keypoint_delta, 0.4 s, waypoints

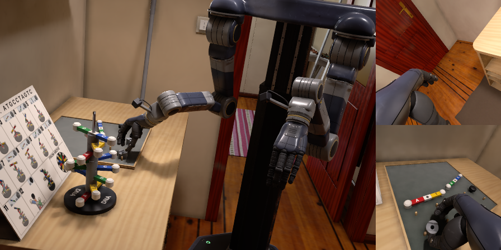R -150 608 1336, -30 93 -22, -58 0 81, 40, tips 15 19 124, 24 75 125, 6 74 126, -10 41 66, -21 39 60. L 292 466 952, 0 100 0, 41 0 91, 96, tips 15 12 123, 21 -106 124, 4 -106 125, -13 -107 122, -28 -104 102. Base. Camera 1417, 4 35 93, 99 -12 0

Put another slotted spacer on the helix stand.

R496531497502500497497500504t500500500i500500500m500500500l500500500 L500500500500500500500500500 B500500500
